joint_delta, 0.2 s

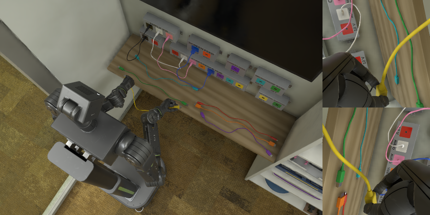R joints -11 16 -34 123 -44 -67 -9, 421 -166 971, 44 -69 -58, 85 53 0, 3, tips 13 28 105, 13 51 106, 6 37 55, -9 35 48, -18 35 44. L joints -13 14 -32 123 -45 -65 -11, 418 170 971, 43 70 -57, -85 53 1, 3, tips 13 -28 105, 13 -50 106, 6 -38 53, -8 -35 47, -18 -35 43. Torso joints 878. Base. Camera -26 -485 2504, 25 24 -94, 54 -84 -7

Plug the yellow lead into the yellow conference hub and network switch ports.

R499503503501503502501497t501508498i501491497m500500500r500500500l501499499 L501497497499497498499497t502485495i503516494m500500500r500500500l501501501 B500489500
